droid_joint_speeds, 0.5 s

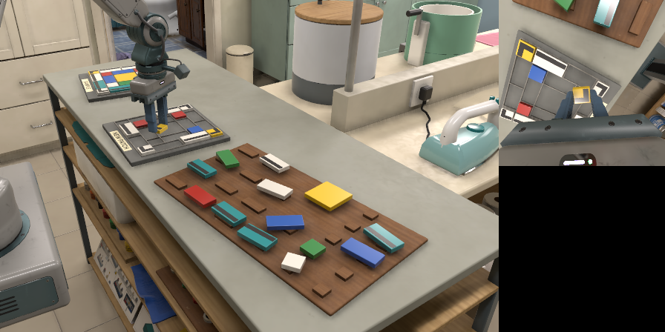R joints -55 36 -26 108 22 42 72, 459 282 70, 0 -1 -100, -82 -58 0, 31. Torso joints 533. Base. Camera 158 -732 561, 41 76 -51, 88 -48 0

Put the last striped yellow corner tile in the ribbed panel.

[-0.44, 0.28, -0.14, -0.40, 0.20, 0.21, 1.12, 1.00, 0.000, 0.000, 0.000, 0.000]
